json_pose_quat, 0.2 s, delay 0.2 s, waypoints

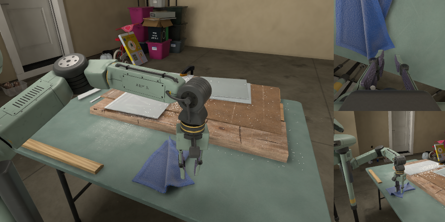R 239 -523 76, 0 0 -100, -32 -95 0, 28. Camera -176 -326 531, 83 -26 -49, -30 -95 -1
{"arm": {"position": [0.239, -0.523, 0.076], "rotation": [0.001, -0.987, 0.161, -0.001], "gripper": 0.028}}

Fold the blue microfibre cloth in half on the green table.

{"arm": {"position": [0.246, -0.526, 0.063], "rotation": [-0.005, -0.986, 0.167, 0.001]}}
